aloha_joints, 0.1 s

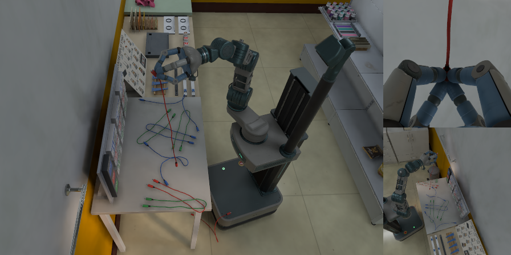R joints 75 -116 1 57 37 29 -64, 579 15 1515, 99 17 -4, -9 70 71, 6, tips 0 -15 155, 14 0 155, 0 10 152, -10 0 153. Torso joints 578. Base. Camera 750 764 2189, -23 -57 -79, -94 33 4
[1.304, -2.019, 0.018, 0.990, 0.638, 0.511, -1.111, 0.04, 0.000, -0.015, 0.155, 0.014, 0.000, 0.155, 0.000, 0.010, 0.152, -0.010, 0.000, 0.153, 0.578, 0.000, 0.000, 0.000]

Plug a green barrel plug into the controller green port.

[1.304, -2.019, 0.018, 0.990, 0.638, 0.511, -1.111, 0.00, 0.000, -0.006, 0.151, -0.001, 0.000, 0.146, 0.000, 0.001, 0.146, -0.001, 0.000, 0.147, 0.578, 0.000, 0.000, 0.000]
